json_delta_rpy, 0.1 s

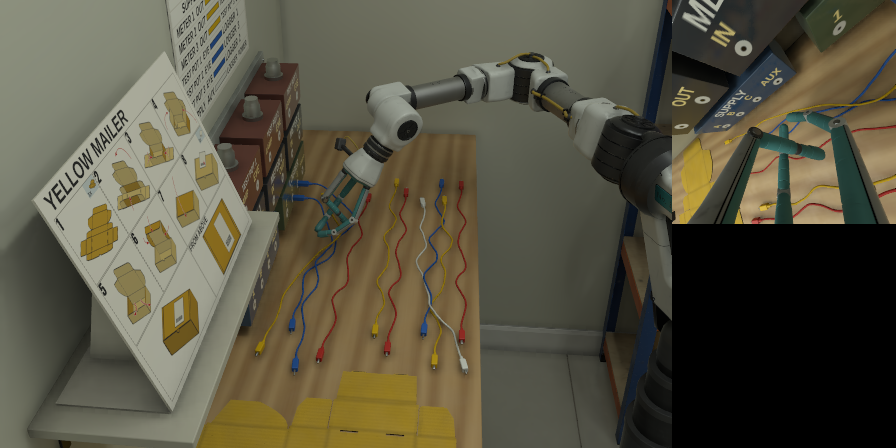R 584 -493 101, 62 -2 -79, -79 -4 -62, 37, tips 0 53 154, 9 6 199, -10 5 199. Base. Camera 891 945 1038, -20 -82 -53, -97 25 -3

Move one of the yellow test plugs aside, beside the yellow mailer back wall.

{"arm": {"position": {"x": 9.5, "y": 20.3, "z": -1.8}, "rotation": {"roll": -0.2, "pitch": 0.0, "yaw": 2.2}}}
